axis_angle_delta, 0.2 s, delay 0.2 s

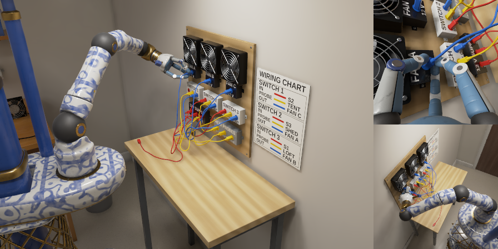R 574 305 301, 69 -57 -44, -15 48 -87, 7, tips 0 -22 147, 5 2 147, -6 2 147. Base. Camera 179 -1123 771, 23 87 -44, 96 -28 -4

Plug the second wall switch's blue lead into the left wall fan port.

position: -0.2 -0.1 -0.1; rotation: 0.19 0.35 -0.92 2.0; gripper: 5.4; thumb: 0.0 3.8 -2.8; index: -4.4 -2.5 -5.6; middle: 4.4 -2.4 -5.6
base: 0.0 0.0 0.0
